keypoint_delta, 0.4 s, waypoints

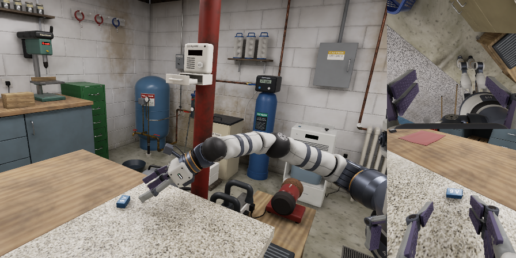R -118 371 638, -81 59 4, 2 -3 100, 70. L 344 307 292, 12 99 2, -18 0 98, 120. Camera 432, 1 27 96, 100 -4 0

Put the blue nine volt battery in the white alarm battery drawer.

R470528505470456516477450506 L500500500500501500500501500
